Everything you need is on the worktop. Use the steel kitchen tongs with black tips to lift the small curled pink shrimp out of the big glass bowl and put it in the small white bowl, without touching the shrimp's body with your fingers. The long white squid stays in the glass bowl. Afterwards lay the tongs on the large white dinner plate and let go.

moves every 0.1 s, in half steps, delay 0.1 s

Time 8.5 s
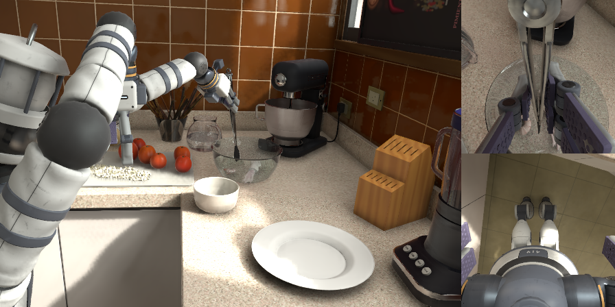C519 R451567433500600500537500407120e452539373 L505567558546559566587487452012e430557480

L509512494516510511500
L507510493513508509500
L503506495507506505500
L501502498
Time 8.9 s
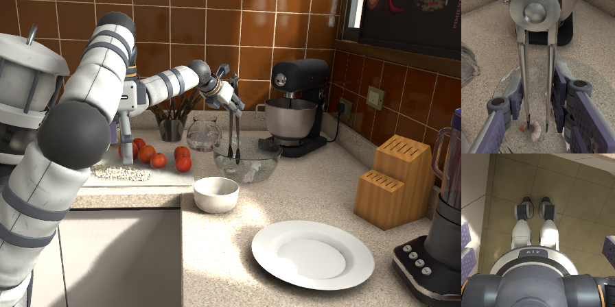C519 R451567433500600500537500407120e452539373 L507570556546555570583500445028e431557475

L499500502500500500500
hold
hold
hold
L496502495
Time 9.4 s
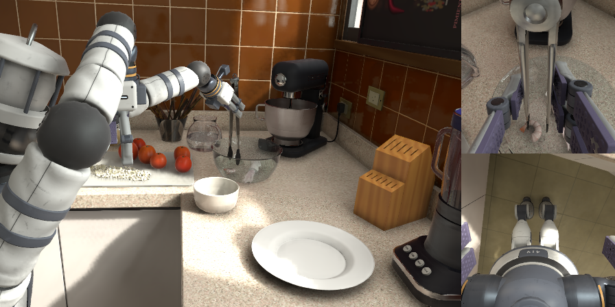C519 R451567433500600500537500407120e452539372 L507570557546555570583500445028e431557475

L494508491
L494512491
L496518492
L498524496e496494488
